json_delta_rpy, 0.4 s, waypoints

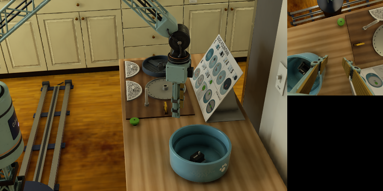R 899 -138 139, 0 -1 -100, 39 92 -1, 65. Base. Camera 649 -1434 1079, 6 83 -55, 99 -10 -3

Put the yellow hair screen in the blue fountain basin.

{"arm": {"position": {"x": -32.3, "y": 155.2, "z": -33.4}, "rotation": {"roll": 0.7, "pitch": 0.3, "yaw": 25.4}}}
